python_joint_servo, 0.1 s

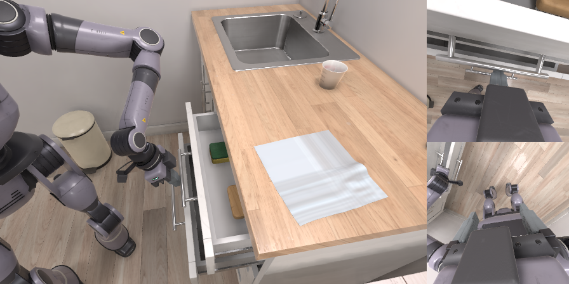R joints 123 7 -76 96 -55 102 -83, 279 10 1187, 0 0 -100, 0 -100 0, 94. L joints 54 59 -86 114 37 -81 111, 405 330 779, 29 30 -91, 72 -70 1, 0. Torso joints 381. Camera 711 96 1357, -40 54 -74, 81 58 -1
right.servo_j([2.146, 0.125, -1.333, 1.684, -0.955, 1.772, -1.448])
right.gripper.move(0.094)
left.servo_j([0.939, 1.022, -1.507, 1.993, 0.642, -1.410, 1.933])
left.gripper.move(0.000)
torso.move(0.381)

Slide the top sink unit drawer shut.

right.servo_j([2.146, 0.124, -1.333, 1.682, -0.955, 1.773, -1.449])
left.servo_j([0.945, 1.028, -1.503, 1.889, 0.555, -1.356, 1.889])
